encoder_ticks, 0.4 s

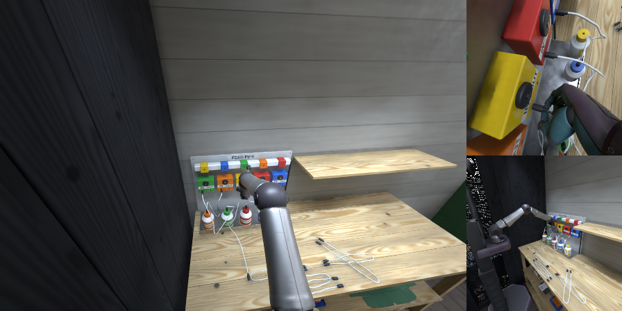R joints 3 63 5 54 -9 38 116, 810 4 229, 56 53 -64, -1 -77 -64, 0, tips 18 41 103, 19 54 106, 7 45 63, -10 43 56, -22 42 51. Torso joints 830. Base. Camera 30 142 924, 88 -11 -47, -13 -99 0
2088,2765,2104,2658,1941,2478,3364,0,18,41,103,19,54,106,7,45,63,-10,43,56,-22,42,51,830,0,0,2048

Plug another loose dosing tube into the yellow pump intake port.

2088,2786,2109,2607,1942,2501,3355,0,22,64,87,25,29,87,7,45,63,-10,43,56,-21,41,51,830,0,0,2048
